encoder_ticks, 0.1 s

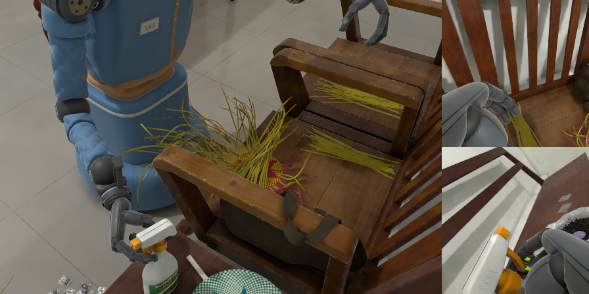R joints 14 10 23 106 5 -26 95, 636 -471 164, 93 26 -24, 24 -96 -12, 22, tips 15 19 123, 25 68 123, 6 45 63, -14 43 56. L joints 75 34 -16 94 61 -100 44, 690 252 355, -20 -52 -83, -96 -6 26, 60, tips 17 -9 124, 27 -85 125, 6 -85 125, -16 -85 121. Torso joints 62. Camera 991 -699 859, -45 55 -71, 78 63 0
2207,2160,2307,3253,2107,1753,3131,22,15,19,123,25,68,123,6,45,63,-14,43,56,2896,2433,1864,3117,2737,911,2553,60,17,-9,124,27,-85,125,6,-85,125,-16,-85,121,62

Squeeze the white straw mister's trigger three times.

2209,2164,2307,3246,2111,1753,3131,14,15,18,123,26,70,123,6,45,63,-13,43,56,2897,2433,1864,3117,2737,911,2553,60,17,-9,124,27,-85,125,6,-85,125,-16,-86,121,62
